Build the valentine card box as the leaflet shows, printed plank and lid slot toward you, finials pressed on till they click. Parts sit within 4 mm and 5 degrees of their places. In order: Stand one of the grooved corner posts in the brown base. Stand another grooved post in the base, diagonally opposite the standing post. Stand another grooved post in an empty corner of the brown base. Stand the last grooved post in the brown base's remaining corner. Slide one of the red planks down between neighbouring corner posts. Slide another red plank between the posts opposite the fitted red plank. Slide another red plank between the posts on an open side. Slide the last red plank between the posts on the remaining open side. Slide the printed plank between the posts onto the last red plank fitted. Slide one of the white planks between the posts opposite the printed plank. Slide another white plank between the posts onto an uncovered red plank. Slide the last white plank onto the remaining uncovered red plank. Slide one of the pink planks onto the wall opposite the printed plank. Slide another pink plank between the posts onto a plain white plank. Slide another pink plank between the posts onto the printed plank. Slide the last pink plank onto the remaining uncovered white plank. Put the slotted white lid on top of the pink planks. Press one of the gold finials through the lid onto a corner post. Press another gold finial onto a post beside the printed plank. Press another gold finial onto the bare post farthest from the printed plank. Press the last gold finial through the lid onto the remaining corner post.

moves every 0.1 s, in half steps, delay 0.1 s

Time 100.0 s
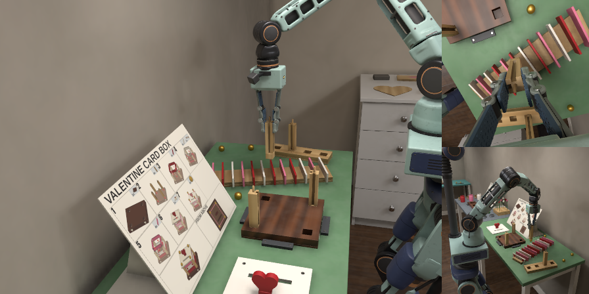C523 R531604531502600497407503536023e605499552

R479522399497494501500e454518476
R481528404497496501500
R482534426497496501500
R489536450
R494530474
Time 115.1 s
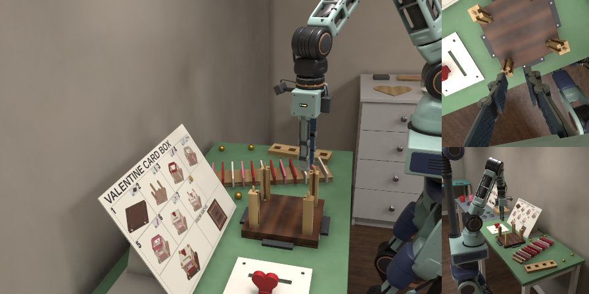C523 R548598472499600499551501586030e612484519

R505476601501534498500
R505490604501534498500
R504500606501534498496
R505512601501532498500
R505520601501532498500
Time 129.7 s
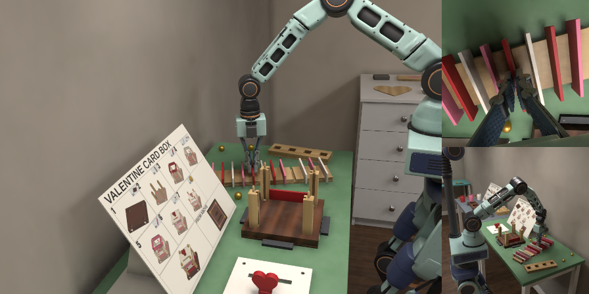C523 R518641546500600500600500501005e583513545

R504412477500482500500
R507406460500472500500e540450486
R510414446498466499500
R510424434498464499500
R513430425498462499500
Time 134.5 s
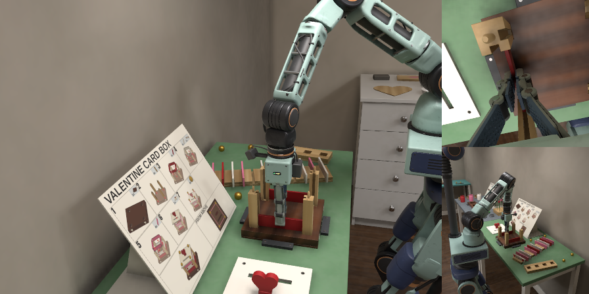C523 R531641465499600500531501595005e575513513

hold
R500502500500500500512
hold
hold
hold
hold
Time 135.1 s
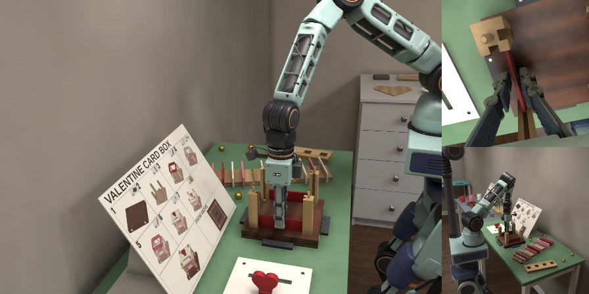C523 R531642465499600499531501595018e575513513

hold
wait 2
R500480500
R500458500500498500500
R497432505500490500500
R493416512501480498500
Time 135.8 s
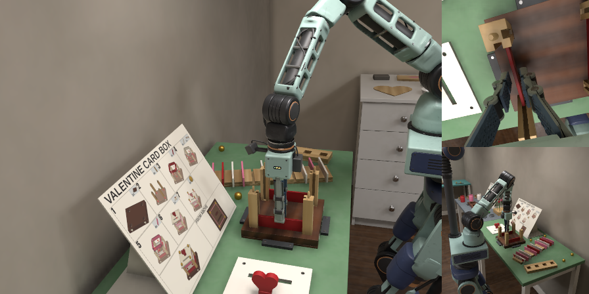C523 R531633465499600499528501596018e579508515

R489418524501472498500
R485434531500466500500
R479444541500464500500e517490544
R475450548501462498500
R474460554501462498500
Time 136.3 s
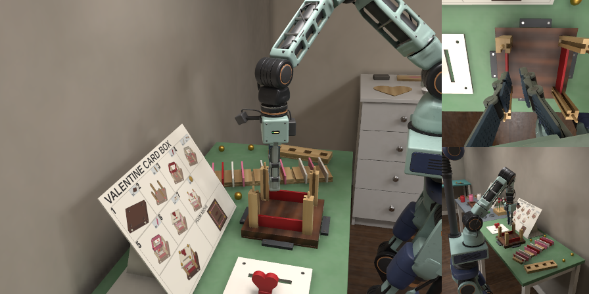C523 R527615475499600500497500600018e585503525

R471466559500464500500
R469474563500464500500
R468478565500464500500
R468486565501462498500
R470490566501462498500
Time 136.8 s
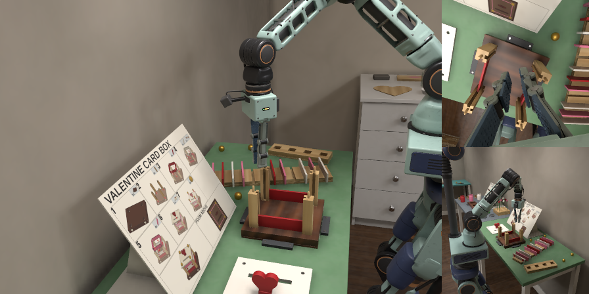C523 R519608491500600499463501593018e587505535

R467496566500464500500
R467500566502464501500e495526541
R467504566502464501500e493528540
R469508567500464500500
R467512566500464500500
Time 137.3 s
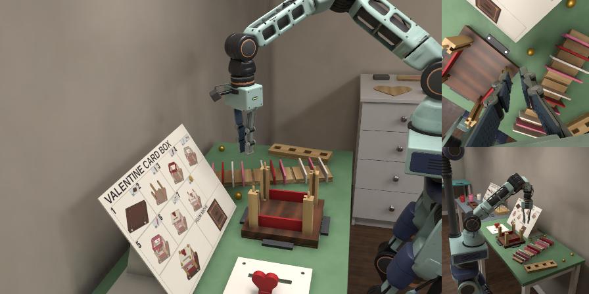C523 R510608510500600499433501575018e585512546

R468514565502464501500
R468518565502462501500
R471522564500464500500
R470526561500464500500
R471530559501464503500
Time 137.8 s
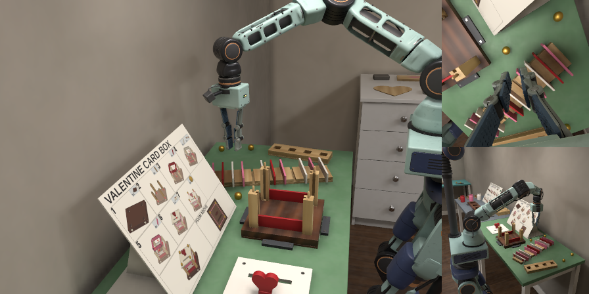C523 R502613527501600499412501548018e582521553

R471536559501462503500
R473540556502464501500
R475546552502464501500
R477552544500464500500e486554517
R480560539500466500500e487556515
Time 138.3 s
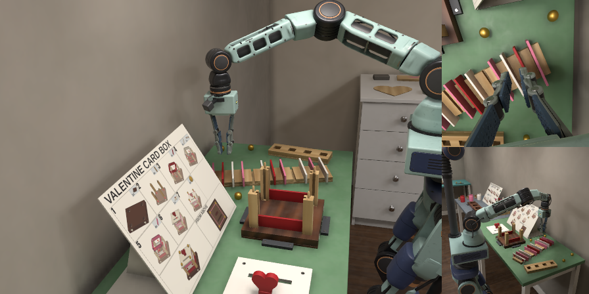C523 R495624542501600500401501515018e578534558

R485566531502470501500e487550511
R491554516501480503500
R497536505
R500518504
hold
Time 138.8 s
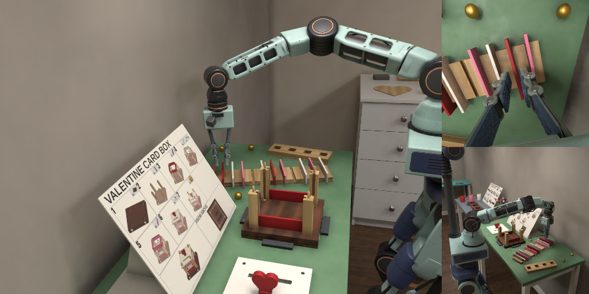C523 R493637546500600500400500500018e576543560

hold
hold
hold
R501512498
R501524498
R501534498
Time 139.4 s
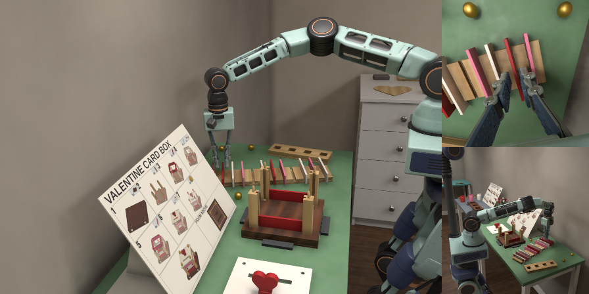C523 R493639546500600500400500500018e575544560

R500534500
R500528500
R500518500
hold
hold
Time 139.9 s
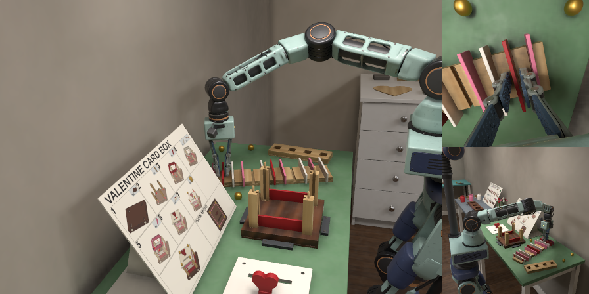C523 R493645546500600500400500500018e574547560

R499500502501500498482
hold
R500500500500500500500
hold
hold
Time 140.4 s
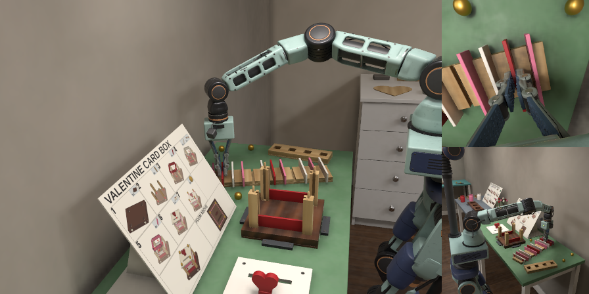C523 R493645546500600500400500500005e574547559

R500500500
hold
hold
R500482500
R502460497
R507434483500504500500
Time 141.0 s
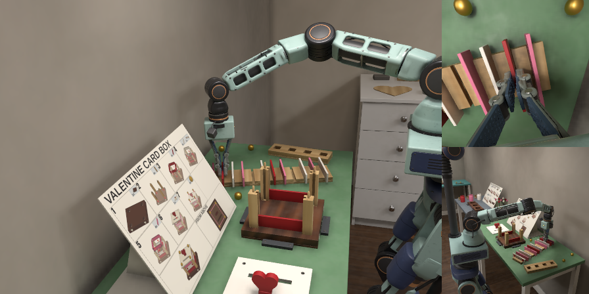C523 R493643546500600500400500500005e575545560

R515420465500506500500e518446496
R525418448500508500500e521442496
R530424434498512499500
R533430429499512497500
R533434425499512497500
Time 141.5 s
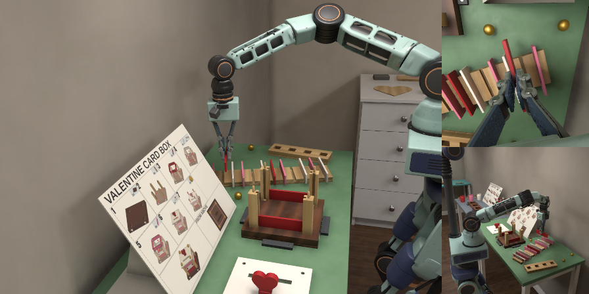C523 R498623534499600500400499508005e580528557

R535440421498512499500
R535444421498512499500
R536448419498512499500
R538452416498512499500e512460470
R540458413500512500500e511466469
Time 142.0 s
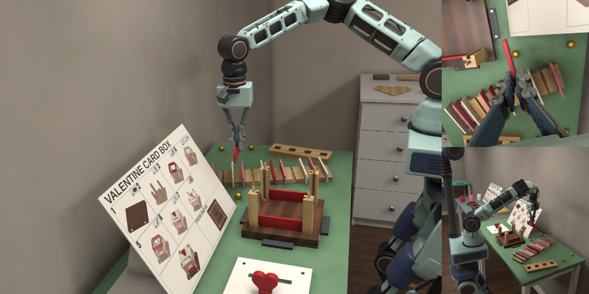C523 R508607512499600500402499519005e585514549

R540464413501512498500
R542482409499510497500
R539502414498510499500
R526528441498508499500
R514542471498504499500
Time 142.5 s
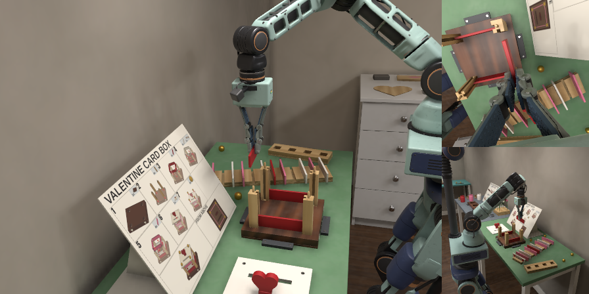C523 R519602489499600500404499529005e585509540

R504540489
R502526497
R500512500
hold
R499500502
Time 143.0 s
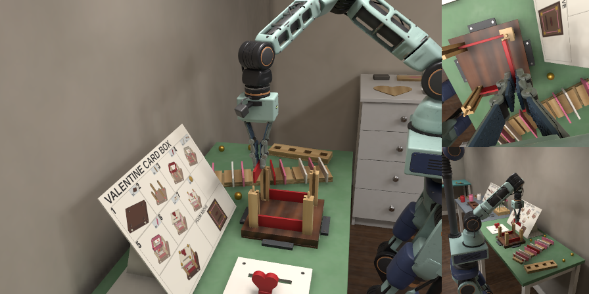C523 R520610487500600499405500530005e583511540

hold
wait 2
R501512503
R501522503
R500524500
R500520500e493510505
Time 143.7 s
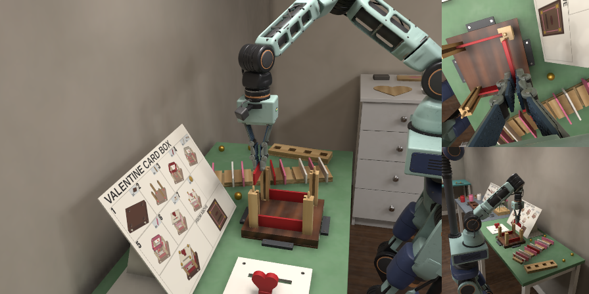C523 R520613487500600499405500530005e582512540

R502520501e493510505
R500518500e495508504
R500510500
hold
R500500500
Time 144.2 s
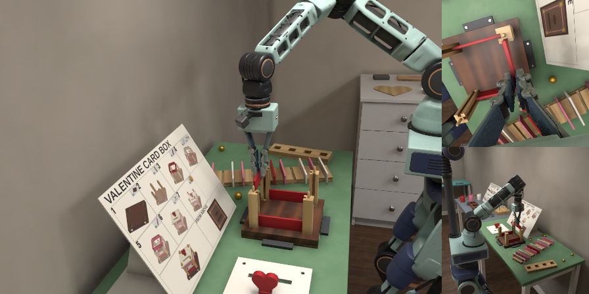C523 R520617487500600500405500530005e581514541

hold
R500504500
R500518500
R500536500
R500560500
R500576500
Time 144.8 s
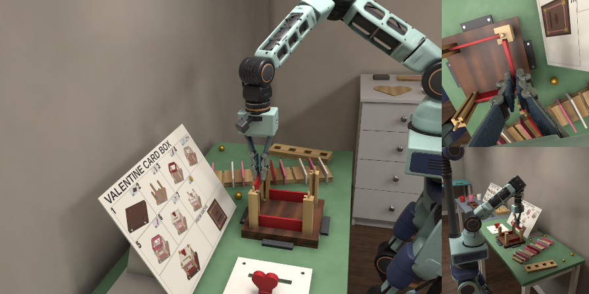C523 R520623487500600500405500530005e578517540

R501578498e475538500
R503572499e477536501
R502552501e485524498
R500532500e491514500
R500514500
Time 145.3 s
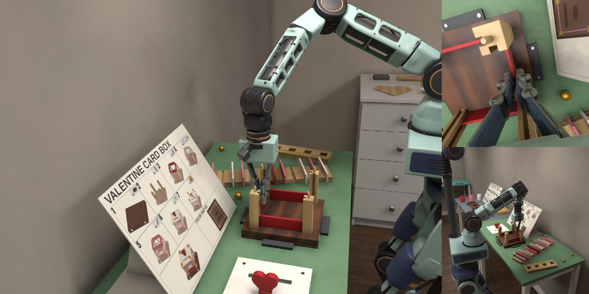C523 R520641487500600499405500530005e573525540

hold
hold
R500502500500500500512
hold
hold
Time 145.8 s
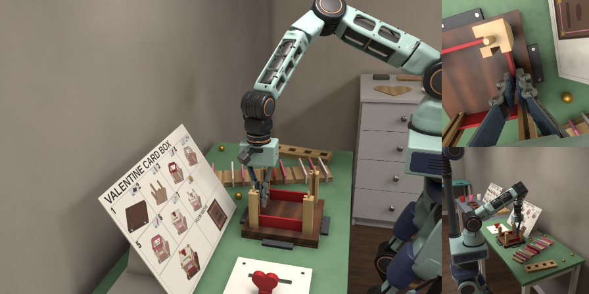C523 R520642487500600500405500530012e573525539

hold
hold
R500500500
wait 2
R500482500
R500458500
R500430500
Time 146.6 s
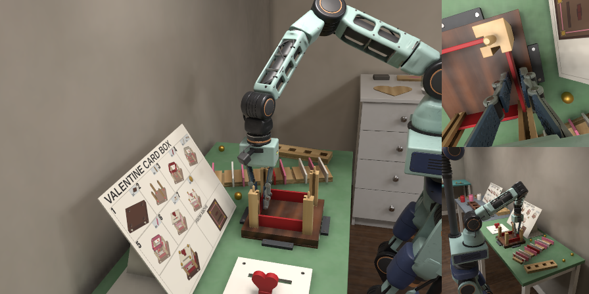C523 R520639487499600500405500530018e574523540

R501410503
R500400512500498500500e538456514
R506404526500494500500e542462524
R513426554501490498500
R520448578499488497500
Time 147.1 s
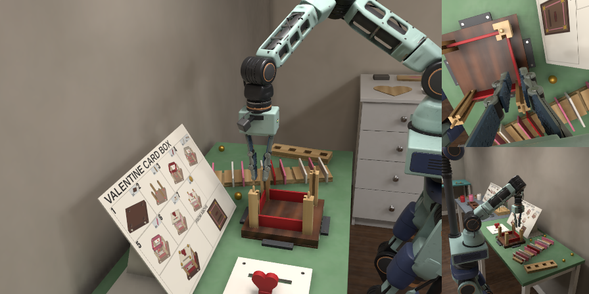C523 R521615491499600500404499527018e585511544

R523478593498488499500
R523500601500488500500
R524518599501486498500e539504557
R524528596501486498500e535512556
R524538596501488498500e533516551
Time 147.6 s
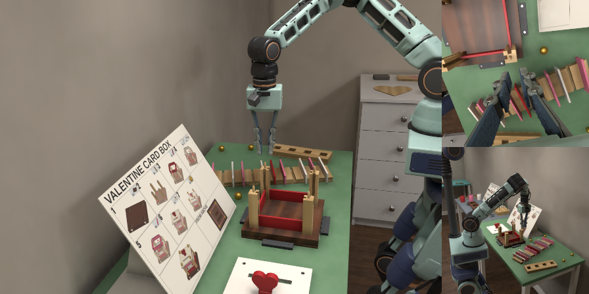C523 R527613516499600499401499515018e598509559

R525544590501488498500e529518546
R522552586501488498500e525522544
R522560584500488500500e521528544
R517564572502488501500e515532538
R515562555502490501500
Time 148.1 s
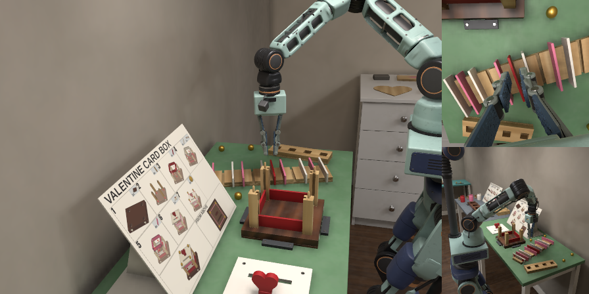C523 R534627540500600499400500504018e605516572

R509552533
R503534515500498500500
R502516505
hold
hold
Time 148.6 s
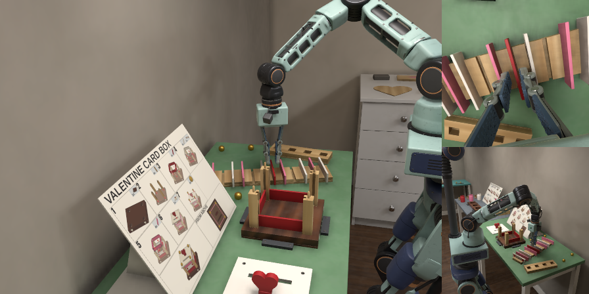C523 R535636547500600499400500500018e604520574

hold
R500512500
R500526500
R500536500
R500536500502500501500
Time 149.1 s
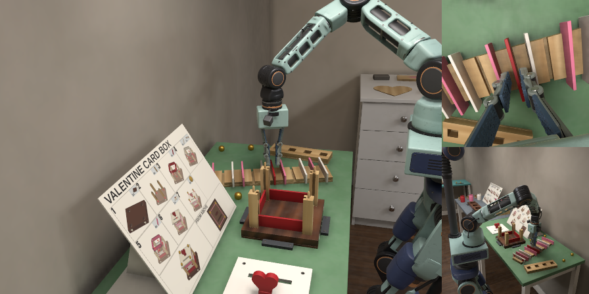C523 R535640547500600500400500500018e602522575

R500528500
R500518500
hold
R500502500
R500500500500500500482
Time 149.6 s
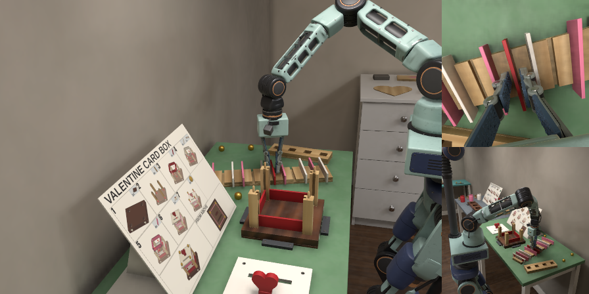C523 R535646547500600500400500500018e600524575

hold
hold
hold
hold
hold
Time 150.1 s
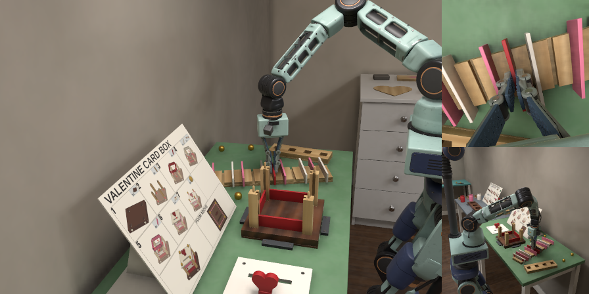C523 R535646547500600500400500500005e600524575

hold
hold
R500480500
R500456496e516480500
R507432476500504500500
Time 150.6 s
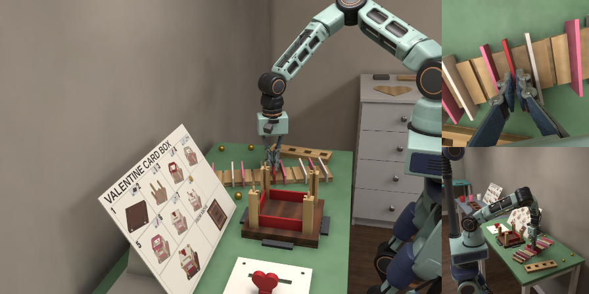C523 R535641546500600501400500500005e602522574

R512420454500508500500
R517420434501510498500
R519428421499510497500
R521436413498512499500e508456461
R522440412498512499500
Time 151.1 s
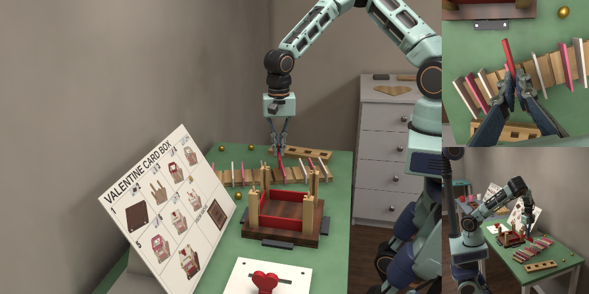C523 R540621528499600501400499509005e607507564

R524444408498512499500
R524446405498512499500
R525450404499512497500
R525454404499512497500
R524460401498512499500e495476451
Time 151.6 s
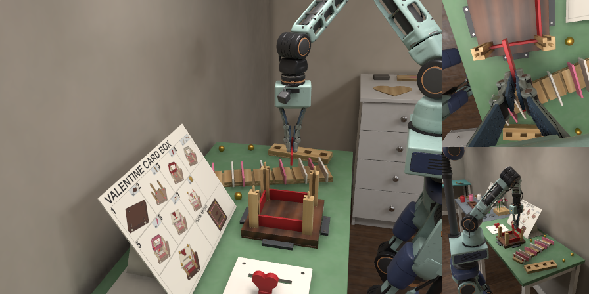C523 R546607503500600501402500521005e607496550

R525466399498512499500e493482452
R527476400498512499500e486486448
R525492404498510499500e477490450
R518522432500506500500e470504464
R510546466
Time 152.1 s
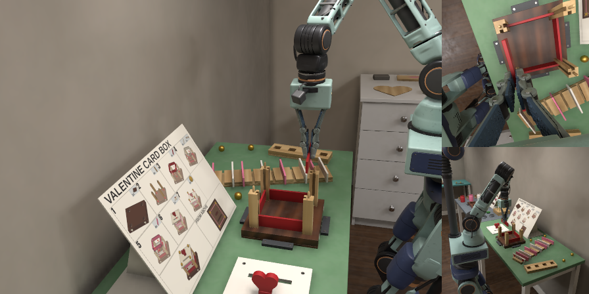C523 R553604478500600501405500530005e602493537

R501542489
R501528498497500501500
hold
hold
R499500502
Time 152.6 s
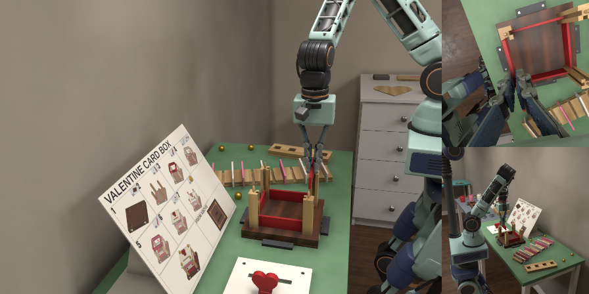C523 R553610477500600500405500530005e599495536

hold
R500502500
R500512500
R500522500500502500500
R500524500
R500520500
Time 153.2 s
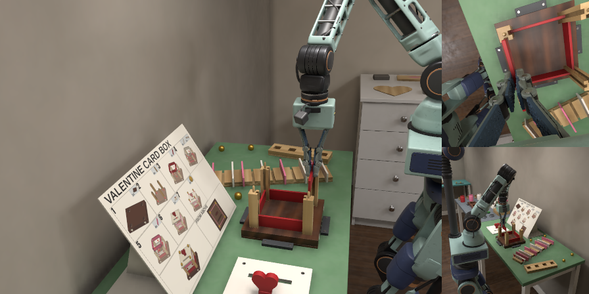C523 R553614477500600500405500531005e597497536

R500518500
R500518500
R502512501
hold
hold
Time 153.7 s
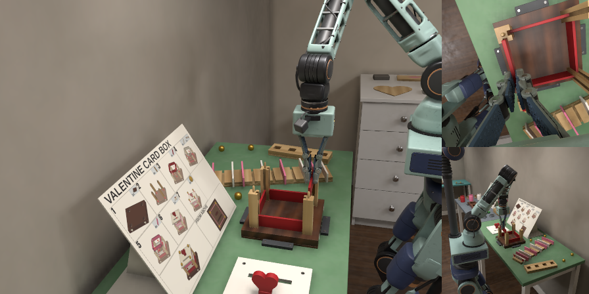C523 R553618477500600500405500531005e595498535

hold
R498518499
R500538500
R500560500
R500574500e455536491
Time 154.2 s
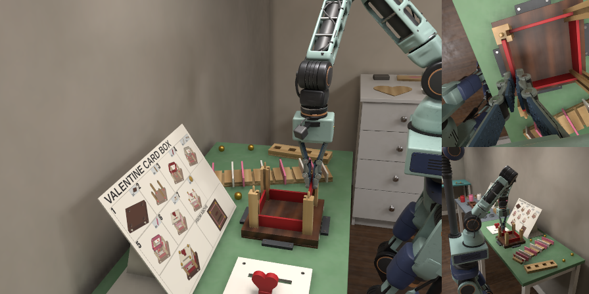C523 R553625477500600500405500531005e591501534

R500578500
R502574501
R503552499
R500530500
R500514500
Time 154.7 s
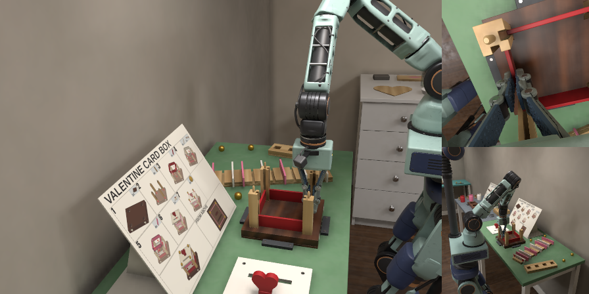C523 R553641477500600500405500531005e581509531

hold
hold
R500506500501500498512
hold
R500502500
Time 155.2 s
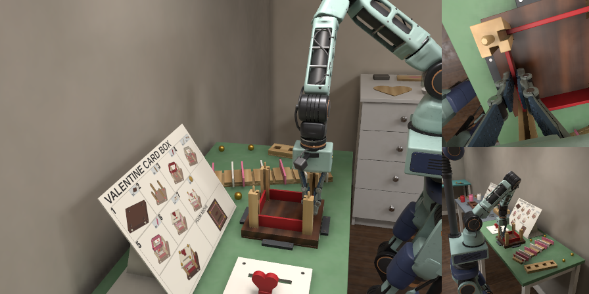C523 R553642477501600501405500531018e581509530

hold
hold
hold
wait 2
R500482500
R500460500
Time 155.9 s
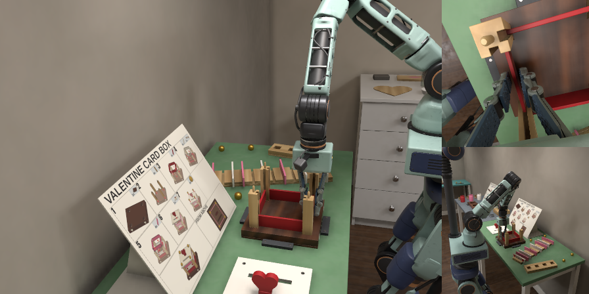C523 R553642477500600501405500531018e582508531

R500430500
R499410502e551460527
R502402513498498499500
R509408528498494499500
R518424554500490500500
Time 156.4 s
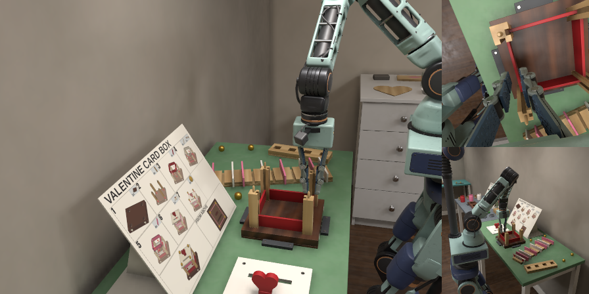C523 R554620479500600500405500530018e597497537

R526448577500490500500
R531474591499490497500e575480554
R534494598499488497500e567490556
R532508598501488498500e562498553
R533516597501490498500e557502549
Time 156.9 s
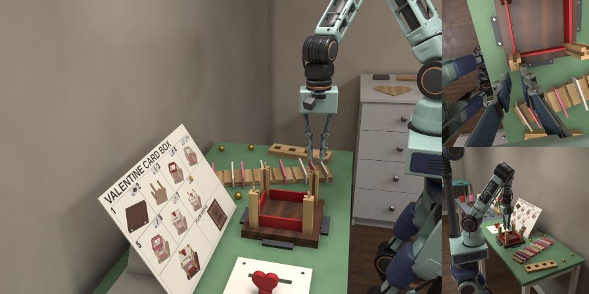C523 R561611501500600500402500520018e618492550

R534524595501490498500e552506546
R534530595502488501500e549510544
R531536591502488501500
R530540588501490498500
R530546586501490498500
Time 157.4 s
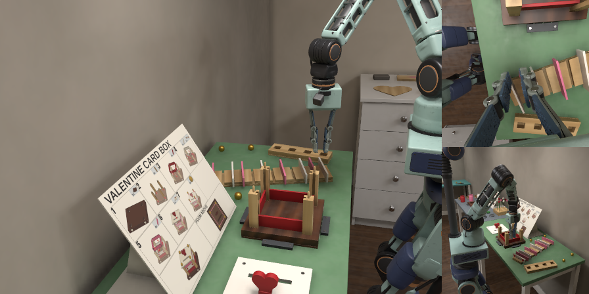C523 R570619526500600499400500510018e630495563

R531552584502488501500
R526556572502490501500
R520558557502492501500e503532536
R511548538
R506532517503498499500
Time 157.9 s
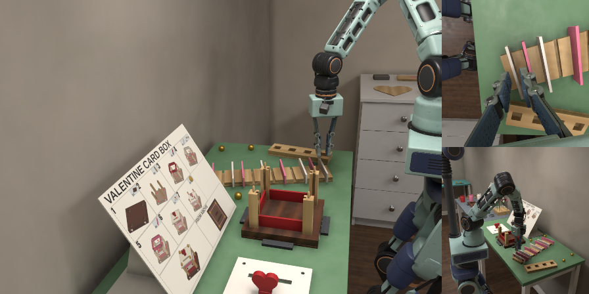C523 R577634546500600499400500500018e634503573

R502516504
hold
hold
hold
hold
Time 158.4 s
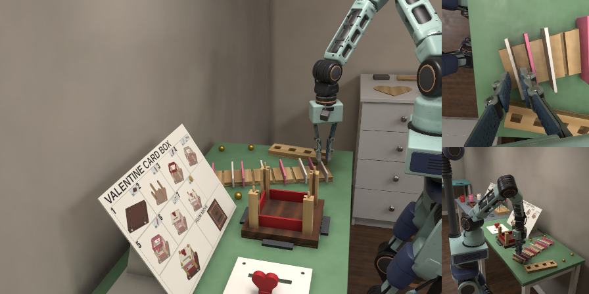C523 R578637547500600500400500500018e632504574

hold
R500512500
R501526503
R501534503
R500536500
R501528498
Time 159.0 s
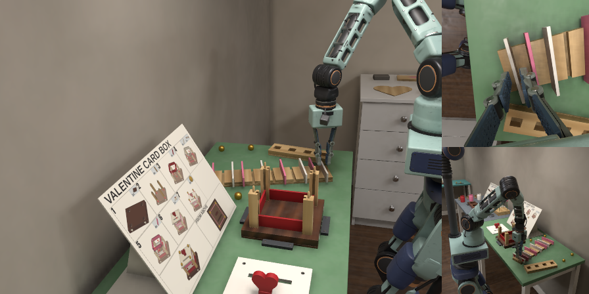C523 R578642547500600500400500500018e628508576

R500518500
hold
R500502500
R500500500500500500482
hold
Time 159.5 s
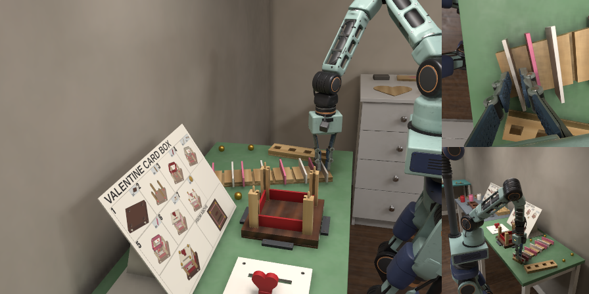C523 R578646547500600500400500500018e626509576

hold
hold
hold
hold
hold
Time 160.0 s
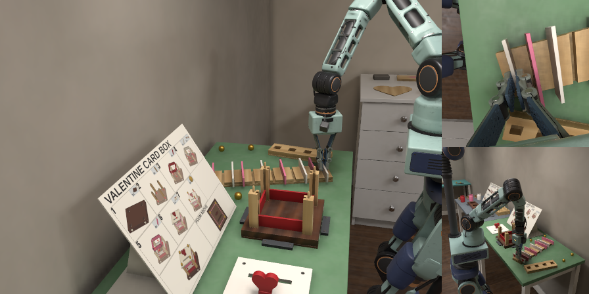C523 R578646547500600500400500500005e626509576

hold
R500482500
R498460499e531478490
R498434492e546464480
R495418481500502500500
